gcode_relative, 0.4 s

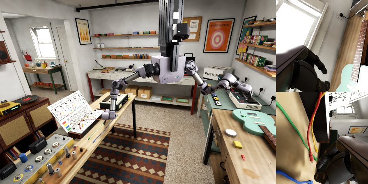R -168 -593 864, -44 66 -61, -88 -46 14, 2, tips 15 33 125, 21 55 126, 5 44 74, -11 40 66, -27 38 59. L 487 497 1170, 12 50 -86, -93 -24 -27, 7, tips 15 -31 124, 22 -62 126, 5 -44 74, -11 -40 66, -27 -38 60. Base. Camera 1156 -717 1678, -87 30 -38, 33 94 -3

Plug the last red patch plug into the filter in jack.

T1 G91 G1 X-32.2 Y-14.3 Z-2.1 A-3.6 B4.0 C-5.5 S0.4
T1 M100 (thumb) 0.1 3.5 0.0
T1 M100 (index) -0.1 0.0 -1.0
T1 M100 (middle) 0.0 0.0 1.1
T1 M100 (ring) -0.2 0.2 -1.4
T2 G91 G1 X0.0 Y0.0 Z0.0 A0.0 B0.0 C0.0 S6.5
